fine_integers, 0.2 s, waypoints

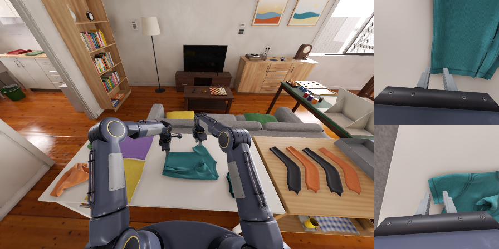R 644 -45 903, 0 0 -100, -86 -51 0, 28. L 569 163 889, 0 0 -100, -100 -6 0, 28. Base. Camera 59 5 1595, 75 4 -66, 5 -100 0
64449,-4535,90318,-27295,15522,66,2826,56937,16302,88885,22808,-21566,-50,2847,0,0,0

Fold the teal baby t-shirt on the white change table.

64884,-4466,89626,-27549,15043,23,2826,57347,16358,88390,22831,-21595,6,2847,68,58,-1
